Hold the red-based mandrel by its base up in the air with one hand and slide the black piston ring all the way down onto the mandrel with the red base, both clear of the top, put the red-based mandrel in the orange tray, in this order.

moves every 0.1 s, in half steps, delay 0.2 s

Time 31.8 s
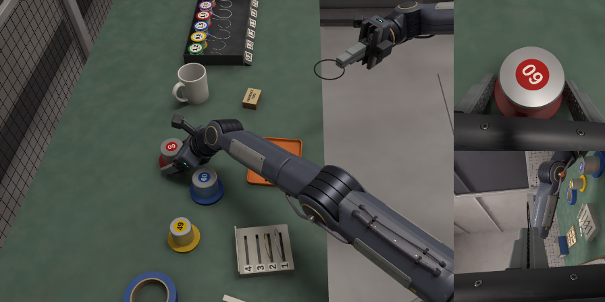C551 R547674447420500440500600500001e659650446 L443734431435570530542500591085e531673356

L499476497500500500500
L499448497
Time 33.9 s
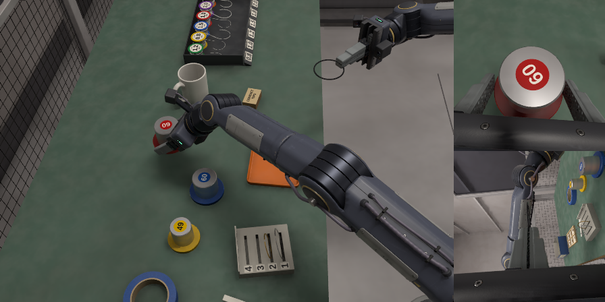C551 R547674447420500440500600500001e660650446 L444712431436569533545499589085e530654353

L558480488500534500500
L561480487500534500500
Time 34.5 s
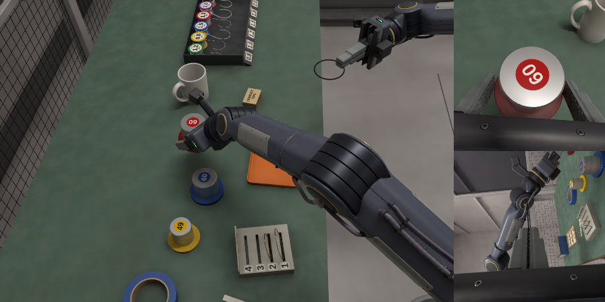C551 R547674447420500440500600500001e660650446 L462707428451569553574500567085e529631339

R493500491 L561480487500534500500
R482500485 L561480487502534501500e472500444
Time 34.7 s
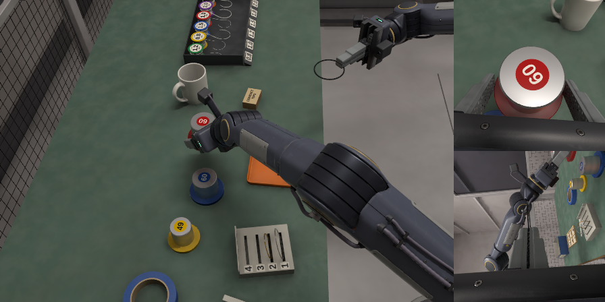C551 R547674447420500440500600500001e659650446 L469706427459570559582500557085e526628332

R467504474 L561480487502536501500e470508444
R452504464 L559480486500536500500e468518445
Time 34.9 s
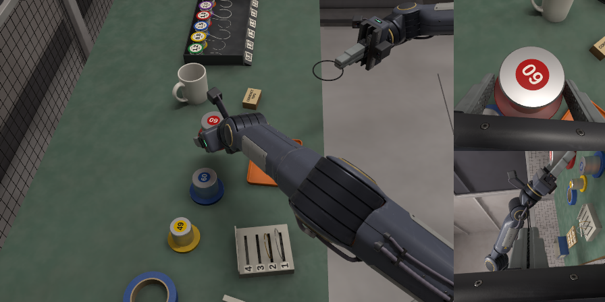C551 R546675446420500440500600500001e659650446 L476704426467570564589500546085e524627326

R440506455 L561480487501536498500e468522449
R433508451 L561480485501536498500e471524452
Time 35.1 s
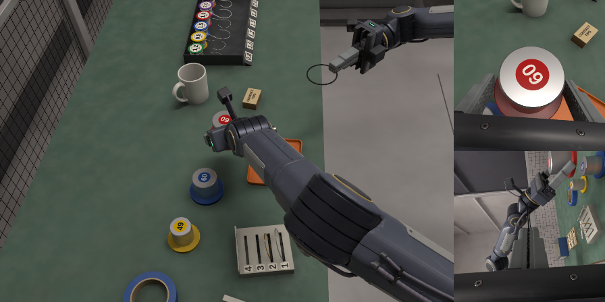C551 R541675443420500440500600500001e657651446 L482702424475569568594501534085e521627319

R435508451 L560480484502534501500
R437508452 L561480485502534501500
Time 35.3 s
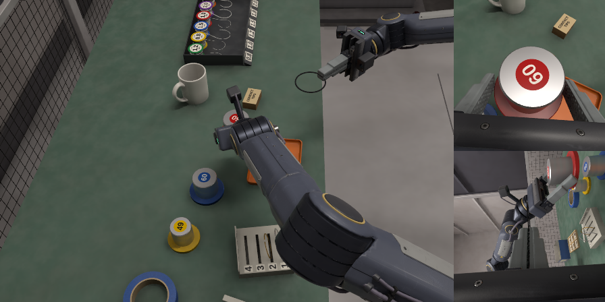C551 R534676438420500439500600500001e652652446 L489701423485570570598500521085e518628313

R443506459 L557482486501532498500
R449506461 L553484486501530498500
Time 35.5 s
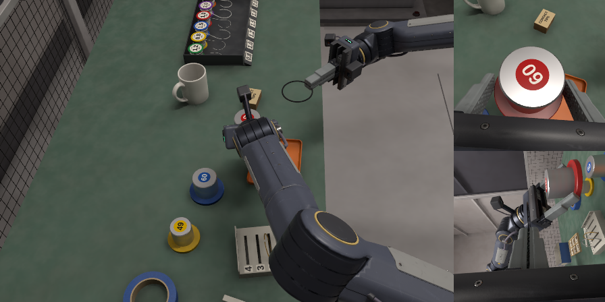C551 R526677432420500439500600500001e646653445 L496699421494569572600501508085e516630308

R455506466 L540486490501524498500
R466504472 L524490494501514498500
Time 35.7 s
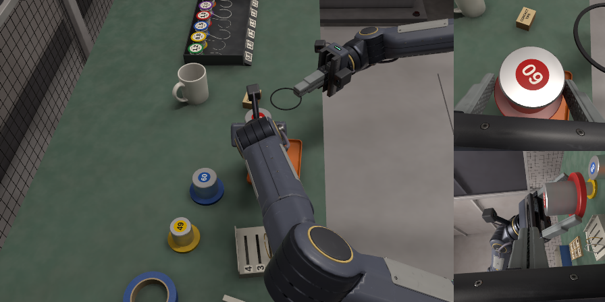C551 R520678428420500440500600500001e641655445 L502697420503570572600501496085e514632305

R476504478 L514492497
R486502486
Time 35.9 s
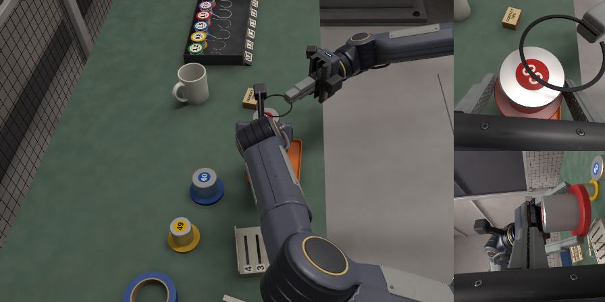C551 R515679424420500440500600500001e637656444 L505696419509570571599500488085e513634303

R494498493
hold
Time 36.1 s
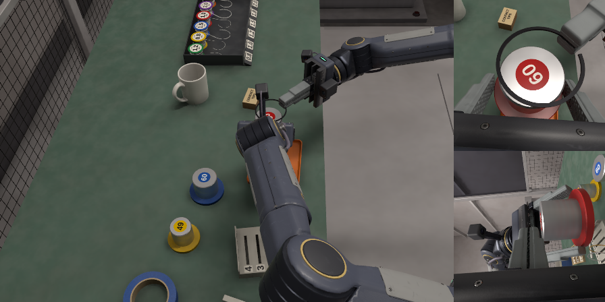C551 R513680422420500440500600500001e634657443 L506696419510569571599500487085e512635302

R503498499
hold
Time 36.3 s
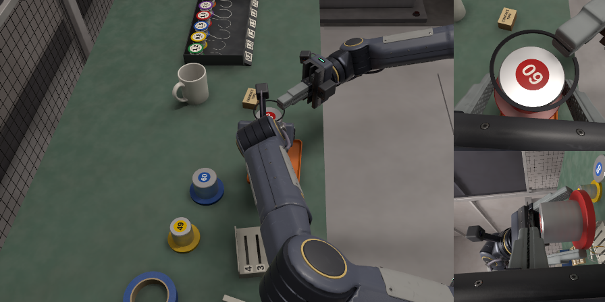C551 R512680422420500440500600500001e633657443 L506696419510569571599500487085e512635302

L501496498
hold
R504498500 L500496500
hold
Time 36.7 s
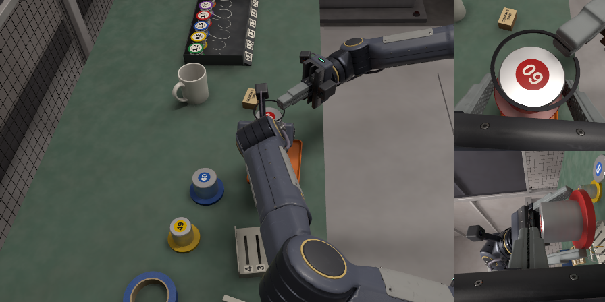C551 R512680422420500440500600500001e633657443 L506696419510569571599500487085e512635302

hold
L503496499
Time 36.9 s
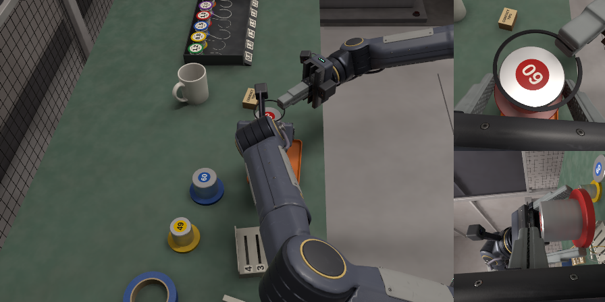C551 R512680422420500440500600500001e633657443 L506696419510569571599500487085e512635302

R503498499
hold
R503500499
R498504499
R497508501
